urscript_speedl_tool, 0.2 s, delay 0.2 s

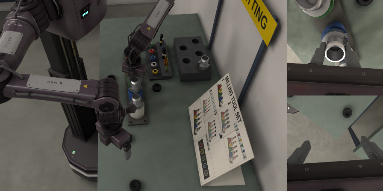R -107 863 474, -1 100 0, 76 1 -65, 110. L -51 1035 932, 1 100 0, 92 0 -39, 39. Base. Camera 1174, -1 78 63, 100 1 0

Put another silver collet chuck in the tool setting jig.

speedl(in_tool([-0.001, -0.002, -0.001, 0.00, 0.00, 0.00]), a=5) # right
rq_move(0) # right
speedl(in_tool([0.004, 0.001, 0.012, 0.00, 0.00, 0.00]), a=5) # left
rq_move(189) # left
set_base([0.000, 0.000, 0.00])
